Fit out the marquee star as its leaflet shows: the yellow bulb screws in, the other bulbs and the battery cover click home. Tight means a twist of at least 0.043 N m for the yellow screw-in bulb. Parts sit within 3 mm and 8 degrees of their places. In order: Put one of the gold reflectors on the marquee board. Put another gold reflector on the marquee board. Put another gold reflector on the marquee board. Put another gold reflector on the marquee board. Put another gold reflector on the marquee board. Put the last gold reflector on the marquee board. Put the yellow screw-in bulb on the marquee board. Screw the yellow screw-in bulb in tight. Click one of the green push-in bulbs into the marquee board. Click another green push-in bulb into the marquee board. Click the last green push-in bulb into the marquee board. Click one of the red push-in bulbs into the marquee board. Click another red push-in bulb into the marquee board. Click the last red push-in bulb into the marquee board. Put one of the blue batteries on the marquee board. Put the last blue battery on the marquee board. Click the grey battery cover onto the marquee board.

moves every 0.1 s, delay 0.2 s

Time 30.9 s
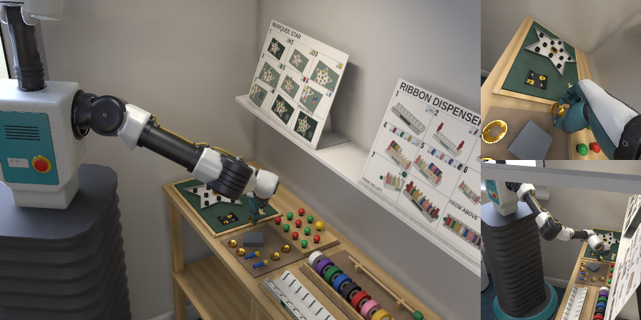C529 R512773645500600500486500599015t516527624i514569626m507545563r490543556l478542551e493681558

R461498532500515499500
R454498538500518499500
R449498542501520499500
R449498543501520499500
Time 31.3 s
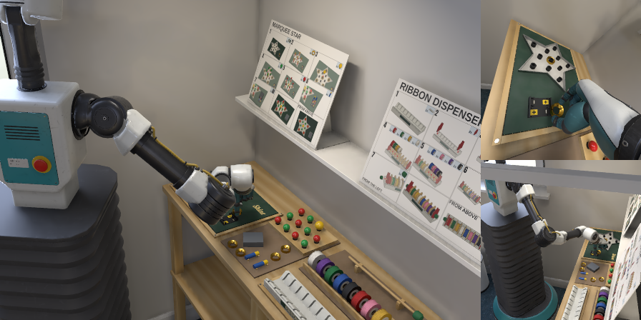C529 R497772657500600500505500600015t515527624i514569626m507545563r490543556l478542551e482698557

R453499539500518499500
R460499534500515499500
R471501525500511499500
R481504515500508500500
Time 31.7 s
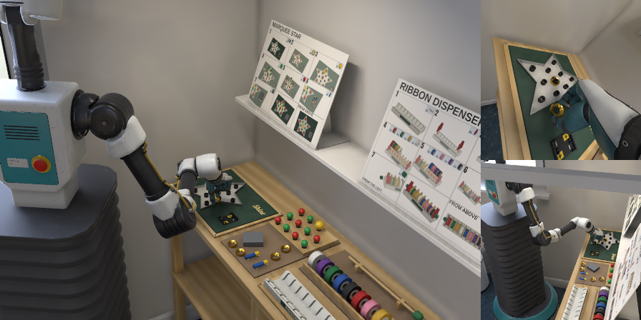C529 R478772673500600500531500595015t516527624i514569626m507545563r490543556l478542551e456721570

R490506507500505500500
hold
hold
hold
